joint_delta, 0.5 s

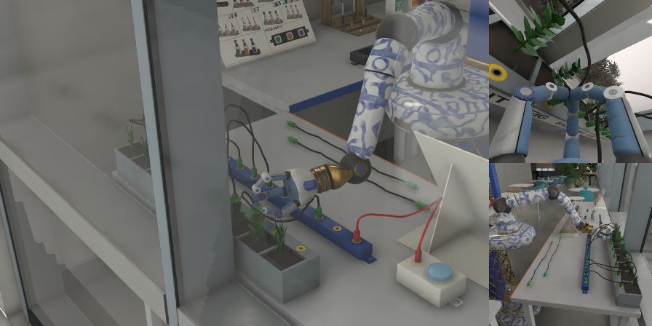R joints -24 72 -3 76 49 -58 38, 789 128 120, 95 -30 -13, -20 -85 49, 2, tips 0 -12 135, 8 3 132, -2 6 133. Torso joints 576. Base. Camera 1644 1354 1013, -50 -73 -47, -81 59 -5

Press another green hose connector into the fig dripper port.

R501514500491501503499498t500509493i489495493m509491492 B500500500
